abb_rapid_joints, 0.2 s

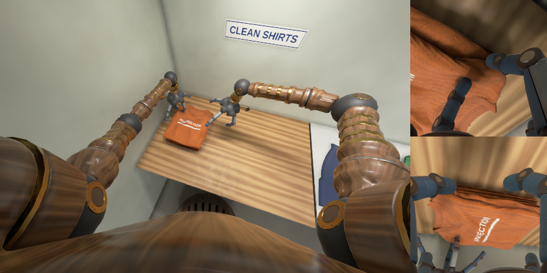R joints 37 77 -106 96 79 -62 -70, 689 -62 988, 5 25 -97, -67 72 15, 174, tips 0 -55 177, 60 0 179, 0 139 161, -137 0 162. L joints 28 52 -61 55 44 -88 -100, 822 277 889, -1 -2 -100, 47 88 -2, 38, tips 0 29 179, 146 0 157, 0 -29 179, -146 0 157. Torso joints 507. Base. Head 5 60. Camera 106 6 1734, 49 4 -87, 9 -100 0
T_ROB_R: MoveAbsJ [36.8,77.4,-106.0,96.4,79.1,-61.5,-70.3], vmax, fine, tool0;
T_ROB_R: g_MoveTo 174.2;
T_ROB_R: Set_thumb [0.0,-55.0,176.6];
T_ROB_R: Set_index [59.6,0.1,178.6];
T_ROB_R: Set_middle [-0.1,138.8,161.2];
T_ROB_R: Set_ring [-137.4,0.0,162.0];
T_ROB_L: MoveAbsJ [28.0,51.8,-60.7,54.9,44.5,-87.6,-100.5], vmax, fine, tool0;
T_ROB_L: g_MoveTo 38.3;
T_ROB_L: Set_thumb [0.0,28.7,178.9];
T_ROB_L: Set_index [145.6,0.0,157.2];
T_ROB_L: Set_middle [0.2,-29.3,179.4];
T_ROB_L: Set_ring [-145.7,-0.1,157.4];
Set_torso [507.0];
Set_base [0.0,0.0,0.0];
Set_head [4.9,60.0];

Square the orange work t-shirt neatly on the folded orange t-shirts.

T_ROB_R: g_MoveTo 174.5;
T_ROB_R: Set_thumb [0.0,-55.6,176.9];
T_ROB_R: Set_index [59.9,0.7,178.5];
T_ROB_R: Set_middle [-0.1,139.1,161.0];
T_ROB_R: Set_ring [-138.8,0.0,160.8];
T_ROB_L: g_MoveTo 28.2;
T_ROB_L: Set_thumb [0.0,23.6,178.9];
T_ROB_L: Set_index [145.6,0.0,157.1];
T_ROB_L: Set_middle [0.2,-23.2,178.9];
T_ROB_L: Set_ring [-146.2,-0.1,156.9];
Set_base [0.2,0.0,0.0];
